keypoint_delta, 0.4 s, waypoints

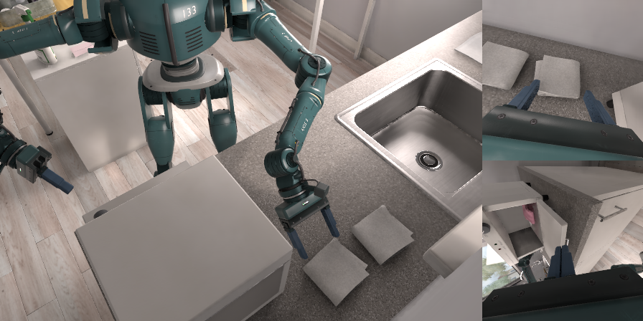R -442 735 488, 76 54 -35, -49 84 23, 1. L 167 779 359, 42 66 -62, -83 1 -56, 85. Base. Camera 848, -1 79 61, 100 2 0

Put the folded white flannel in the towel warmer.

R500500500502496498498504501 L531539463499500500499500498 B500500500
